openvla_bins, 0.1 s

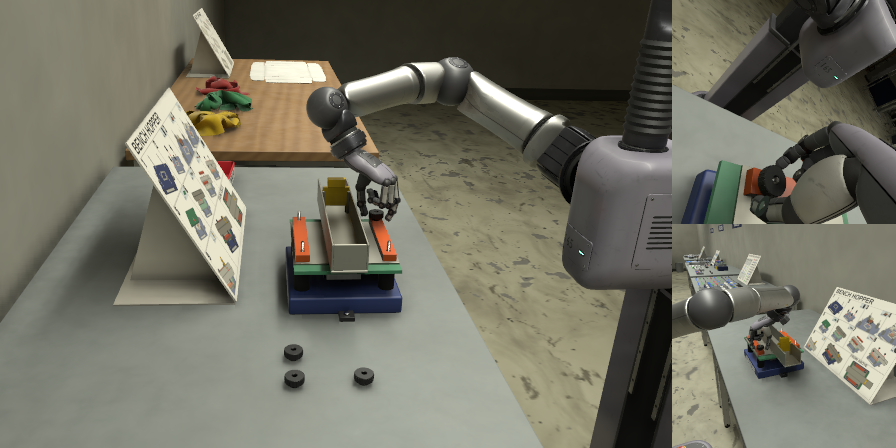R 71 -20 1144, -4 93 38, 90 19 -38, 20, tips 13 17 105, 13 62 105, 5 36 62, -8 34 55. Base. Camera 522, 4 -92 -38

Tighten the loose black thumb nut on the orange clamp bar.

128 128 128 128 128 128 63 128 128 128 128 128 128 128 128 128 128 128 128 128 128 128
